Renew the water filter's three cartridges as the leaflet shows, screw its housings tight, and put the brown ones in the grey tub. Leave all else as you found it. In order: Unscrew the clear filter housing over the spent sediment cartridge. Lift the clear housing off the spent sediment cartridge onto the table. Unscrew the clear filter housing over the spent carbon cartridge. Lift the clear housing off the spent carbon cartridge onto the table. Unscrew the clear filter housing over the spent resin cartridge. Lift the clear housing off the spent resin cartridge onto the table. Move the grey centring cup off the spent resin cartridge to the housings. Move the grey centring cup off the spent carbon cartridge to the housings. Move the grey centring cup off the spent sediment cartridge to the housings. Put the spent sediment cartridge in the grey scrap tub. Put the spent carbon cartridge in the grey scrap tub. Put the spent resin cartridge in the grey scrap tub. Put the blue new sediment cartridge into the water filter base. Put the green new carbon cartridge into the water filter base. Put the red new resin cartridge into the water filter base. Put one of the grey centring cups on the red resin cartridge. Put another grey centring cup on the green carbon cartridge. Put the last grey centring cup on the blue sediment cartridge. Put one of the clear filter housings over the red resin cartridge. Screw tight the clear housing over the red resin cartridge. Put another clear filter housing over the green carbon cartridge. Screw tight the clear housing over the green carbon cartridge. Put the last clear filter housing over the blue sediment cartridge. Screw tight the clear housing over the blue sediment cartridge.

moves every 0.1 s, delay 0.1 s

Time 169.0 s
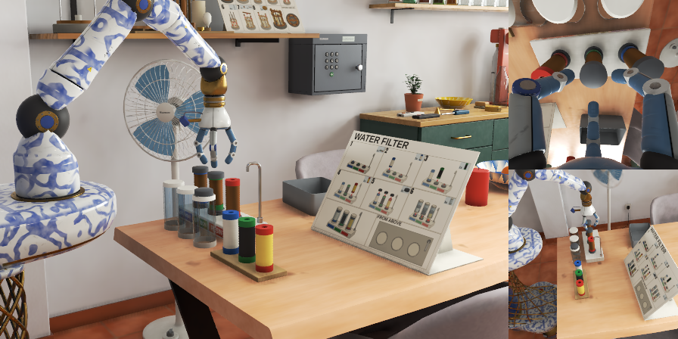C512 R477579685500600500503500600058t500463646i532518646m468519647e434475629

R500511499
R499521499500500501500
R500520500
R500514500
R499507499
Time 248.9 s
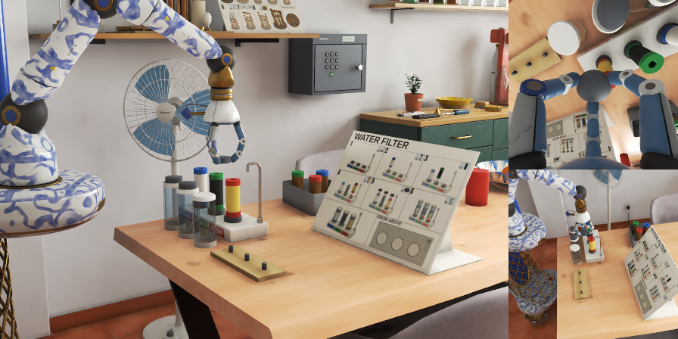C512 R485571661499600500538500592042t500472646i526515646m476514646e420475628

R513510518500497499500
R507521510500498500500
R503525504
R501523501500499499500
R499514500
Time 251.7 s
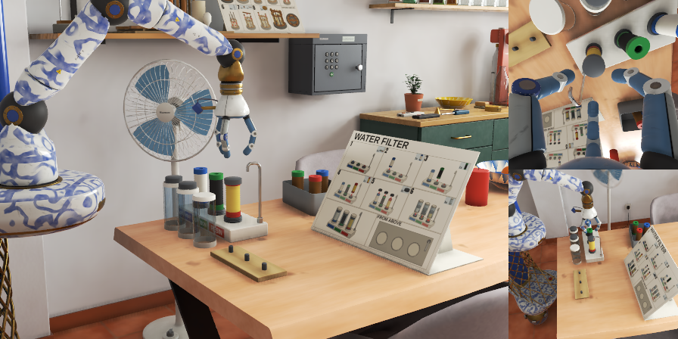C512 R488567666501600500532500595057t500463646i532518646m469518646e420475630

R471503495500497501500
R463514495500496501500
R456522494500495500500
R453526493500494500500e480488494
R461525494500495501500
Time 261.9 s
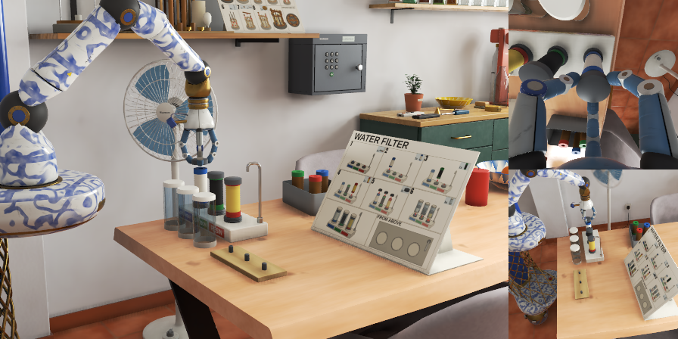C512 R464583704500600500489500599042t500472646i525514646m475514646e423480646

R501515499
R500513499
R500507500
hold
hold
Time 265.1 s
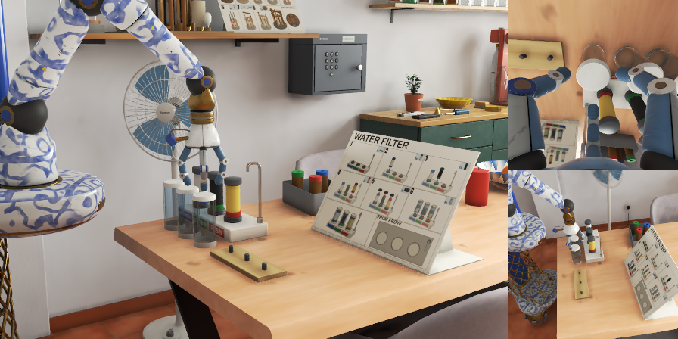C512 R472588643500600500489500599069t500457646i537521646m463521646e415474615

R499520501
R499515500
R500511500
R500505500
hold
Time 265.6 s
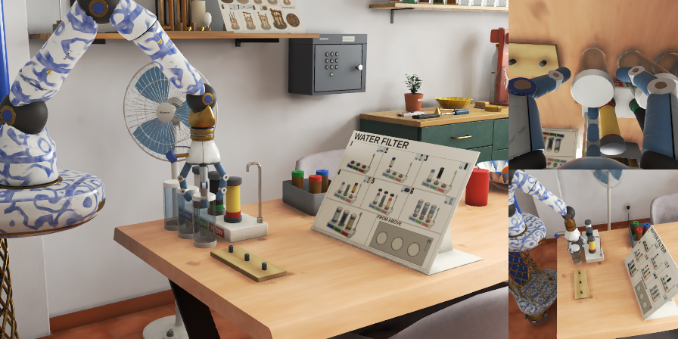C512 R472596643500600500490500599069t500457646i537521646m463521646e420477615

R500500500
hold
Rt500502500i498499500m502499500
Rt500508500i493496500m507496500
Rt500509500
R500499500500499500500t500508499i489494498m511494498
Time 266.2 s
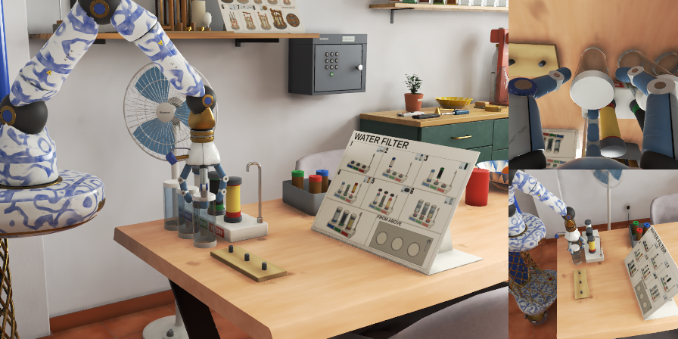C512 R472596643501600500490500599061t500462646i534520646m466519647e420477615

Rt500519494i475486490m525486490
Rt500530487i463478479m537479479
R500498500500499500500t500532485i462478476m538478476
R500492500
R500485500m537479477
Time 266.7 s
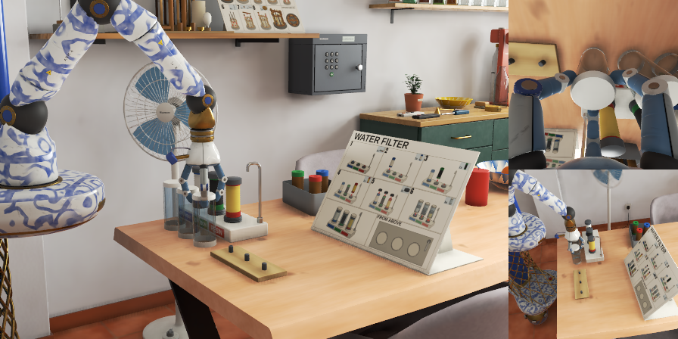C512 R472596643501600500488500599051t500466646i529517646m471516646e419476615

R500477500500499500500i463477477
R502470502500498501500
R505460507500495501500
R509452513500493500500
R512449517500492500500
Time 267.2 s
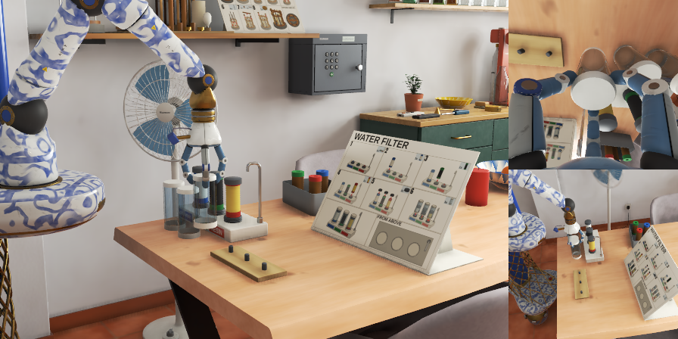C512 R474579645500600500483500599051t500467645i529517646m471517646e411470616

R514449519500492501500
R514454519500492501500
R514462519500493500500
R516472522500494500500
R518481525500494500500
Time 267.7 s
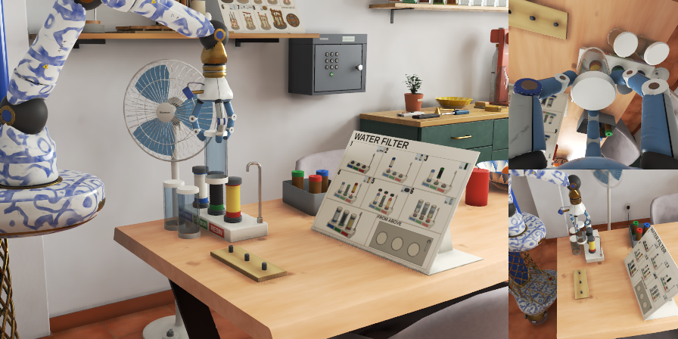C512 R481554655500600500469500595051t500467645i529517646m471517646e412470621

R519491525500495500500
R516500522500496500500
R510510514500497500500
R505515507500497499500
R502510502
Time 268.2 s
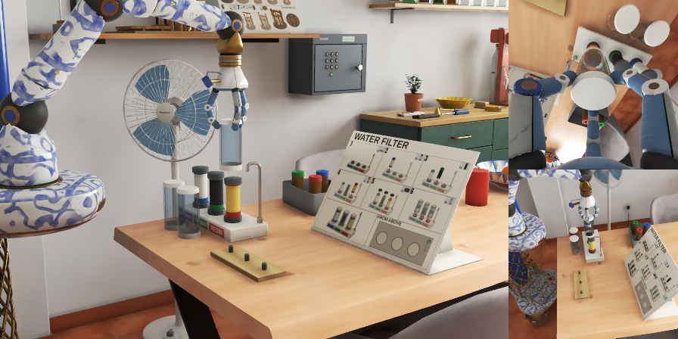C512 R489554666499600500461500592051t500467645i529517646m471517646e421476625

R500503500
hold
hold
R500504500501500500500
R500508500502500499500
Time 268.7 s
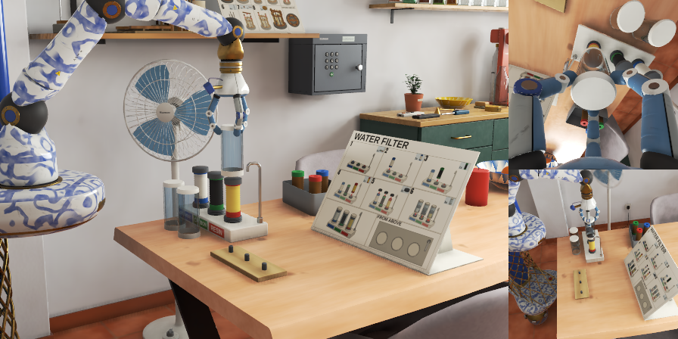C512 R489556667500600500460500592051t500467645i529517646m471517646e421476625

R501509499i463476476m536478477
R500508499501500500500
R500505500
R500502500
hold
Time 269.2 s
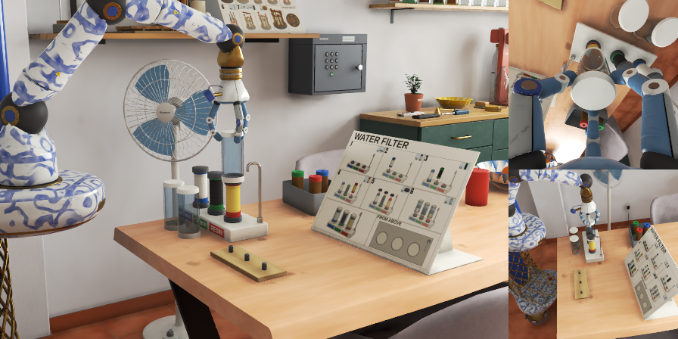C512 R490560667501600502460498592051t500467645i530517645m471517645e422477624

hold
R500507500
R500517500
R500525500
R500530500
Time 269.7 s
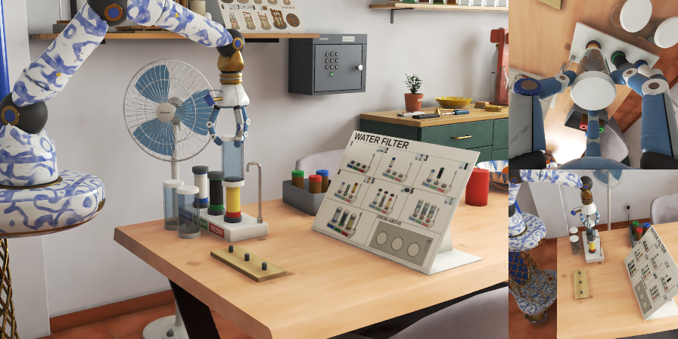C512 R490565666501600502460498592051t500467645i530517645m471517645e423479624

R500533500
R499532500
R499526500e509510497
R500518499
R500513499
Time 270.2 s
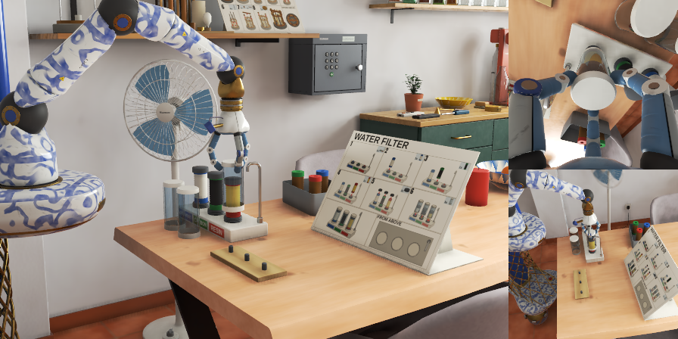C512 R489582666500600502460498592051t500467645i530517645m471517645e429484623

R499510501500504500500
R499506500500524500500
R500502500500546499500
R500501500500555499500
R500501500500553499500
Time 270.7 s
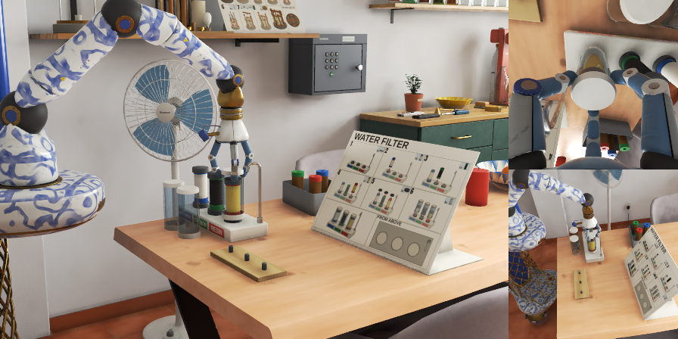C512 R489585666502600501506499600051t500467645i530517645m471517645e428483629

R500501500500533500500
R500501500500511500500
hold
hold
R500501500500500501500t500523491i471480485m528482485
